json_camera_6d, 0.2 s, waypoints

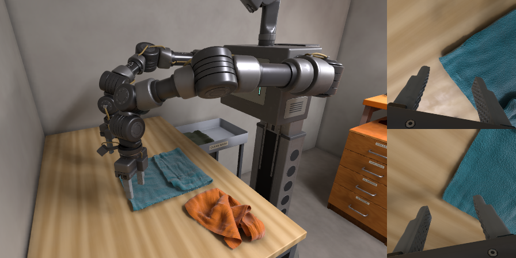R -312 94 900, 0 92 39, 96 10 -25, 58. L -184 185 683, 0 92 40, 28 -38 88, 59. Base. Camera 1320, 0 -92 -39
{"right": {"position": [-0.312, 0.094, 0.900], "rotation": [0.268, -0.380, 0.885, 0.963, 0.102, -0.248], "gripper": 0.058}, "left": {"position": [-0.184, 0.185, 0.683], "rotation": [-0.961, -0.112, 0.253, 0.277, -0.383, 0.881], "gripper": 0.059}, "base": [0.000, 0.000, 0.000]}

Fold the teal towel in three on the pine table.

{"right": {"position": [-0.311, 0.104, 0.902], "rotation": [0.268, -0.380, 0.885, 0.964, 0.101, -0.248], "gripper": 0.058}, "left": {"position": [-0.183, 0.194, 0.688], "rotation": [-0.961, -0.112, 0.253, 0.277, -0.383, 0.881], "gripper": 0.059}, "base": [0.000, 0.000, 0.000]}
